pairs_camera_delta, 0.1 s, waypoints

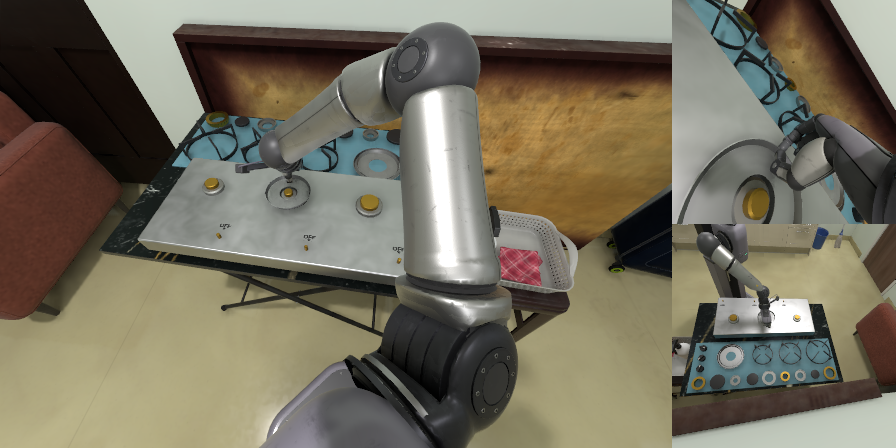R -116 -121 686, -1 55 84, 3 -84 55, 0, tips 14 34 91, 16 45 92, 6 38 53, -8 36 47. Base. Head -40 55. Camera 1293, 0 -57 -82

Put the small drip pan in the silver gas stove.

position x=+0 y=+8 z=+12 rotation rx=-0.2 ry=+0.0 rz=+0.0 grip=+1 thumb thumb_x=+4 thumb_y=+19 thumb_z=-15 index index_x=+5 index_y=-19 index_z=-16 middle middle_x=+0 middle_y=+0 middle_z=+1 ring ring_x=+0 ring_y=-1 ring_z=+1 | base forward=+0 left=+0 turn_left=+0.0 | head pan=+0.1 tilt=+0.0
